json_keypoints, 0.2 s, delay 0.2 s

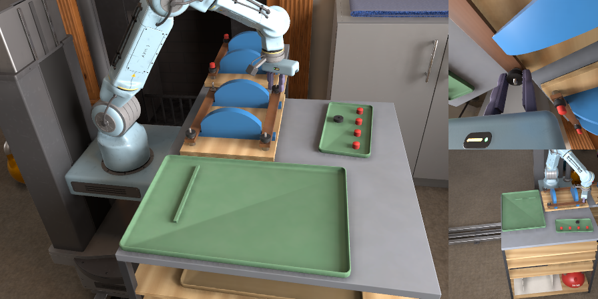R 501 185 63, 0 0 -100, -94 35 0, 25. Base. Camera 638 -971 654, -21 79 -58, 98 21 -6
{"arm": {"points": [501.1, 185.2, 183.0, 522.3, 177.3, 63.1, 480.5, 193.1, 63.0]}, "base": [0.0, 0.0, 0.000]}

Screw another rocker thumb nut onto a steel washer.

{"arm": {"points": [509.4, 193.2, 181.9, 512.6, 183.5, 62.0, 506.2, 202.5, 61.9]}, "base": [0.0, -0.1, 0.000]}
